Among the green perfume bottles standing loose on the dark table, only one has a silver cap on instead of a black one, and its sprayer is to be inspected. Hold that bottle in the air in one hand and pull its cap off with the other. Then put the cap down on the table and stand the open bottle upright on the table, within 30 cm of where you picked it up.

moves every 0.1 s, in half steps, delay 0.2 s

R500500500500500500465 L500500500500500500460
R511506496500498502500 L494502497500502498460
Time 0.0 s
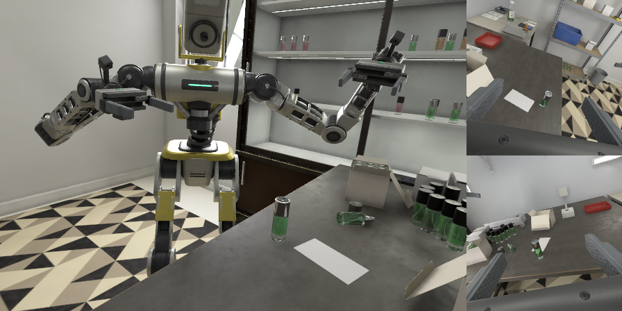C516 R455525406584513448447504415110e358554470 L578504417442534426420491559110e594544497

R524514490501494504500 L487504491503504494460
R544526482502488509500 L477508483508508489482
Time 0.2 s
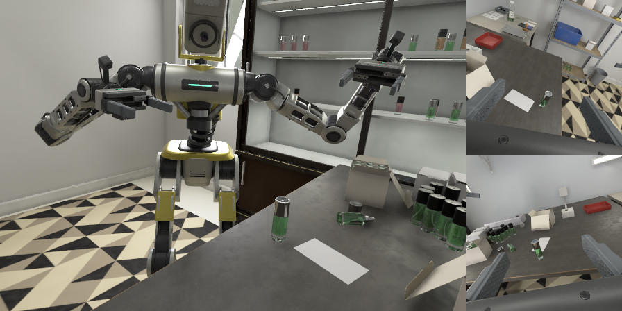C516 R456525405585514449448503415075e359555470 L577505416442535427420491559074e594544497

R562538473502484511500 L468510477511510486500
R578548468504480513500 L461512472511512484500
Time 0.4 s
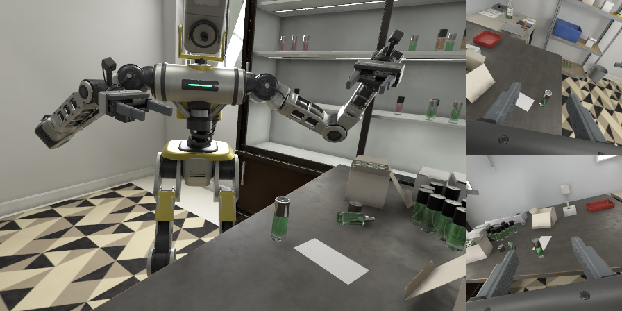C516 R462529403587518454452502412075e362556465 L574506414441541430422493562056e595541497

R586552466503478517500 L453514468512516480500
R577546470503480515500 L457514471512516480500
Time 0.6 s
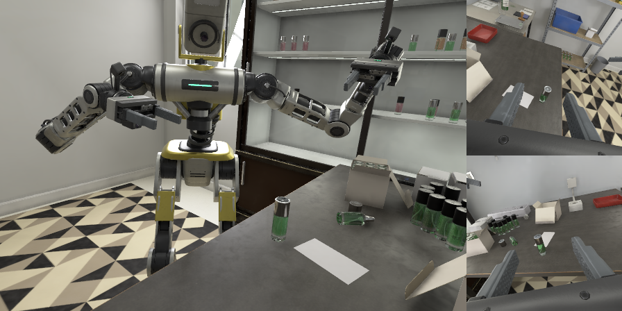C516 R468533400589521459457502410075e368558457 L571507412441546434424494564056e598535496

R557534479502486511500 L471512480509510485500
R544526484502490509500 L482510486506506491500e501486476
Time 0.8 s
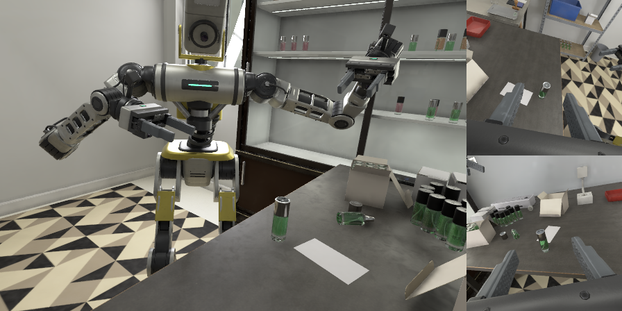C516 R477538397590526466465500407075e375560450 L566508408441554440428497569056e600525497

R540524485502490509500 L480506486505508493500e492520446
R542526482502488509500 L473506481508508491500
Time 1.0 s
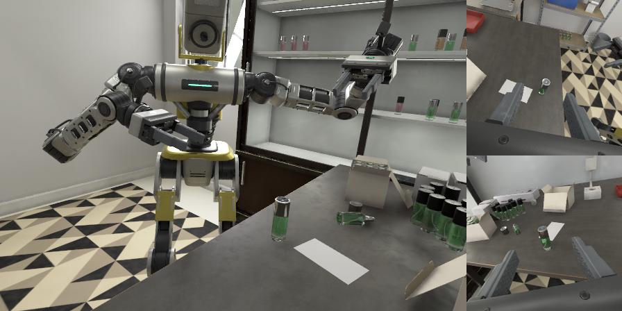C516 R482541395591530470468500405075e379560446 L564509407441557443429498570056e600523495

R558536475502484511500 L464510475511510484500
R578548468503480515500 L457514469512514480500
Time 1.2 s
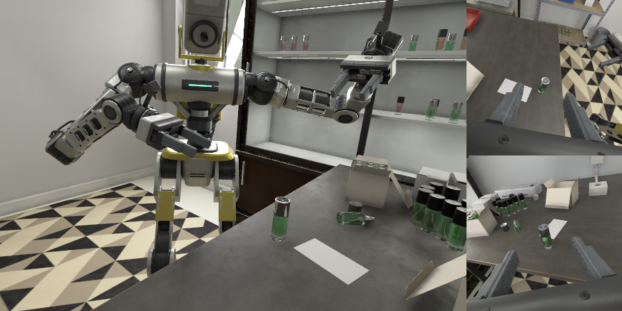C516 R487544393591533474473500404075e384560443 L561510405441561446431498573056e599524489

R589556464503478517500 L452516464514518478500
R586556466503480515500 L452516466515518476500
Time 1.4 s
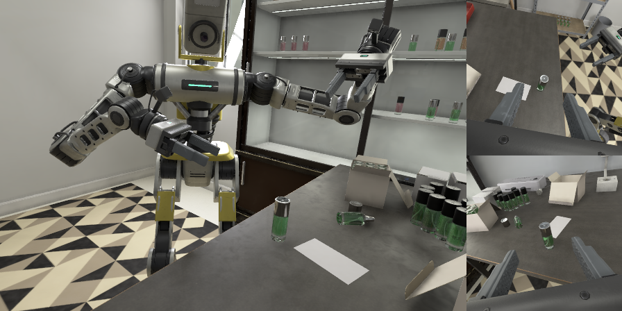C516 R495549390591538481480499402075e391559437 L556512402444567452435499576056e597525479

R574560474502484511500 L450514466515516476500
R559566481502488509500 L454514466514516478500e468472435
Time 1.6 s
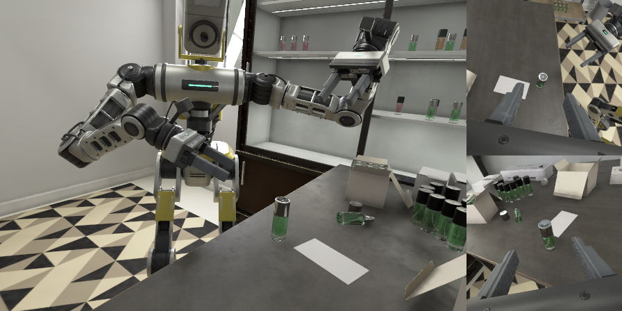C516 R504555386590543489488500401075e401557432 L551513398447575460440500580056e593524469

R545570488 L459512472512514482500e475460450
R534568494 L468510477509512485500e480468466
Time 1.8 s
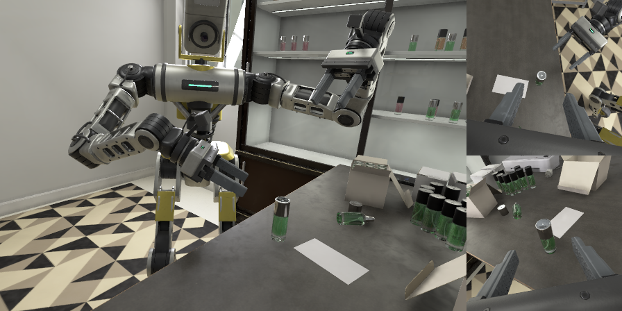C516 R511562384589546494493500400075e408557431 L546515394451581468445500584056e590521461

R523556498 L477506483506508489500e483474472
R515538499 L484504489503506493500e491482486
